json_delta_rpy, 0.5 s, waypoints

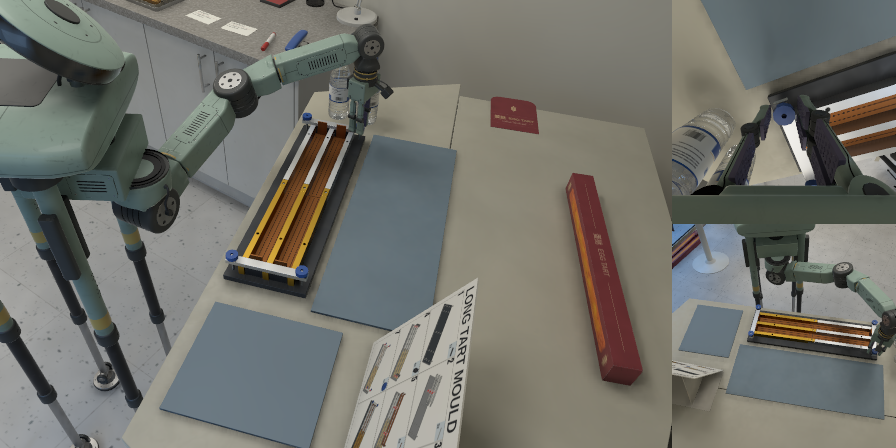R 731 396 72, 0 0 -100, -57 -82 0, 33. Base. Camera 598 -910 933, 5 72 -69, 100 -1 5

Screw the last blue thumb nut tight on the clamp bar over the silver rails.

{"arm": {"position": {"x": 0.0, "y": 0.0, "z": -0.3}, "rotation": {"roll": 0.0, "pitch": 0.1, "yaw": 64.0}}}
